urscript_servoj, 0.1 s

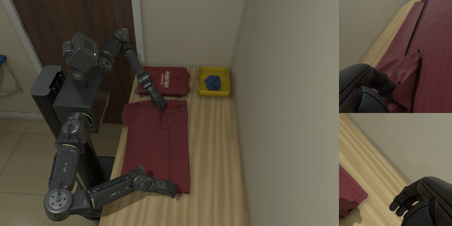R joints 99 89 -114 125 52 -40 43, 467 -338 134, 14 2 -99, 98 17 14, 31, tips 13 18 104, 18 61 105, 4 61 105, -10 62 102, -23 63 92. L joints 40 89 -81 132 30 -18 36, 363 247 36, 13 -10 -99, -76 63 -16, 32, tips 13 -17 104, 18 -61 106, 3 -61 105, -11 -62 102, -23 -64 92. Torso joints 708. Base. Camera 511 -841 1265, -4 65 -76, 100 7 1
servoj([1.7263, 1.5544, -1.9862, 2.1745, 0.9015, -0.6923, 0.7571]) # right
rq_move(158) # right
set_thumb([0.013, 0.018, 0.104]) # right
set_index([0.018, 0.061, 0.105]) # right
set_middle([0.004, 0.061, 0.105]) # right
set_ring([-0.010, 0.062, 0.102]) # right
set_little([-0.023, 0.063, 0.092]) # right
servoj([0.7049, 1.5448, -1.4117, 2.3102, 0.5310, -0.3220, 0.6242]) # left
rq_move(155) # left
set_thumb([0.013, -0.017, 0.104]) # left
set_index([0.018, -0.061, 0.106]) # left
set_middle([0.003, -0.061, 0.105]) # left
set_ring([-0.011, -0.062, 0.102]) # left
set_little([-0.023, -0.064, 0.092]) # left
set_torso([0.708])
set_base([0.000, 0.000, 0.0000])

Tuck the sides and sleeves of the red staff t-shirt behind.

servoj([1.7217, 1.5437, -1.9861, 2.1830, 0.8809, -0.6988, 0.7844]) # right
set_thumb([0.013, 0.017, 0.104]) # right
set_index([0.017, 0.061, 0.105]) # right
servoj([0.7290, 1.5819, -1.3885, 2.3586, 0.6018, -0.3722, 0.6105]) # left
rq_move(156) # left
set_middle([0.003, -0.062, 0.105]) # left
set_base([0.000, 0.000, 0.0003])
